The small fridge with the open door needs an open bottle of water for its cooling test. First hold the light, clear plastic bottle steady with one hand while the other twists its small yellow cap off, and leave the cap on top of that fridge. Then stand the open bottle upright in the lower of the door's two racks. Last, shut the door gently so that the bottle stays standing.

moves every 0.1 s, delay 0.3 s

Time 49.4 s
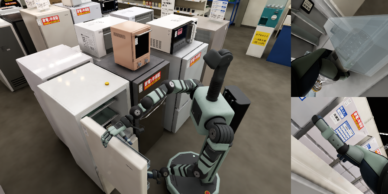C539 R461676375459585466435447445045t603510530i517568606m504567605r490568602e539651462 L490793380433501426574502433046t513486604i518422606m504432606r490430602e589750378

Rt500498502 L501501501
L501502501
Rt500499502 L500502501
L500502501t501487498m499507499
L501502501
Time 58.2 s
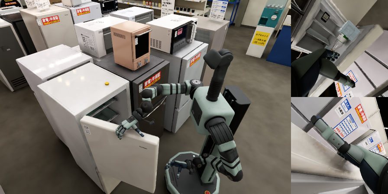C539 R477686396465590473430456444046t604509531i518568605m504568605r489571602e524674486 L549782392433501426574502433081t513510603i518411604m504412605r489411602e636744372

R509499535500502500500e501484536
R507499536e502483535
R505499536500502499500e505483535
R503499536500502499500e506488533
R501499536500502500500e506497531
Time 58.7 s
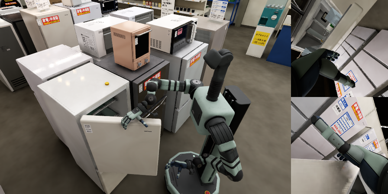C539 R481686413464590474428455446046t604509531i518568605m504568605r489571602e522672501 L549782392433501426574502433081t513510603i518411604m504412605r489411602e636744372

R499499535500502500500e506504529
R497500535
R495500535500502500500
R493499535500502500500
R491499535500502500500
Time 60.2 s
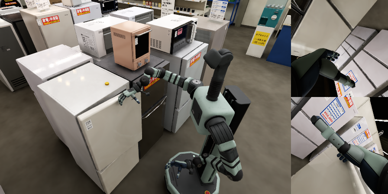C539 R469686463463590477424456452046t604509531i518568605m504568605r489569602e535674541 L549782392433501426574502433081t513510603i518411604m504412605r489411602e636744372

R493500510500501500500r499499500
R493499508
R494498507r500499500
R494499507
R494500508
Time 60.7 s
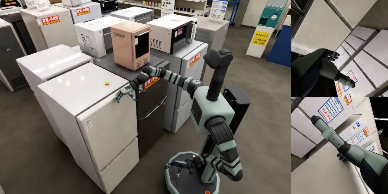C539 R464687469463590478423457453046t604509531i518568605m504568605r489568602e537674544 L549782392433501426574502433081t513510603i518411604m504412605r489411602e636744372

R495500507499502500500
hold
hold
R498500504
R501498503r498502500
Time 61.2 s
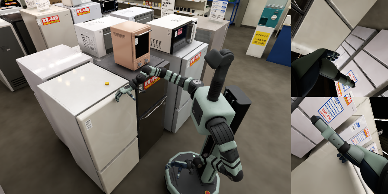C539 R463686469462590477424456453046t604509531i518568605m504568605r492564602e537675544 L549782392433501426574502433081t513510603i518411604m504412605r489411602e636744372

R506495500e497500497
R512491496e498497497
R521487491e498492496
R528482487e501487499
R532478486e502478498
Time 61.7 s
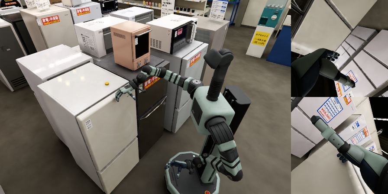C539 R464685470462590478423456454046t604509531i518568605m504568605r491565602e537674544 L549782392433501426574502433081t513510603i518411604m504412605r489411602e636744372

R533478488e506472501
R529480491e507472500 L500500500
R524483493e507476500
R518488495e506482499
R512492496e505487500
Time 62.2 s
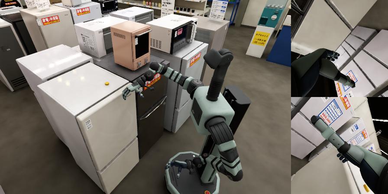C539 R478676464462590478423456454046t604509531i518568605m504568605r490566602e538666544 L549782392433501426574502433081t513510603i518411604m504412605r489411602e636744372

R507495498
R503498499
hold
hold
hold
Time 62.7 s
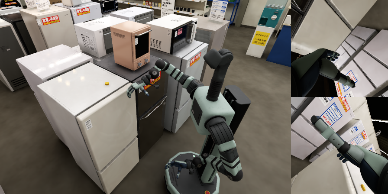C539 R485671462462590478423456454046t604509531i518568605m504568605r490566602e541657544 L549782392433501426574502433081t513510603i518411604m504412605r489411602e636744372

hold
R501499499
R501499498
R501499498
hold
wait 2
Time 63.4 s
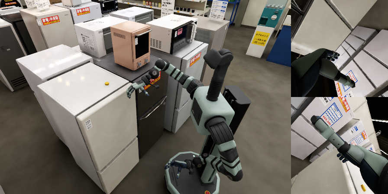C539 R485671462462590478423456454046t604509531i518568605m504568605r490566602e541657543 L549782392433501426574502433081t513510603i518411604m504412605r489411602e636744372

hold
hold
hold
hold
hold
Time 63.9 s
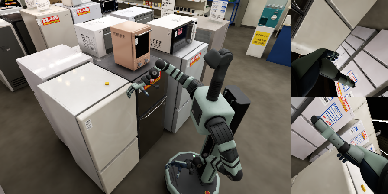C539 R485671461462590478423456454046t604509531i518568605m504568605r490566602e541657543 L549782392433501426574502433081t513510603i518411604m504412605r489411602e636744372

hold
hold
hold
hold
hold
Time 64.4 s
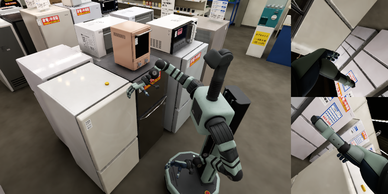C539 R485671461462590478423456454046t604509531i518568605m504568605r490566602e541657543 L549782392433501426574502433081t513510603i518411604m504412605r489411602e636744372

done
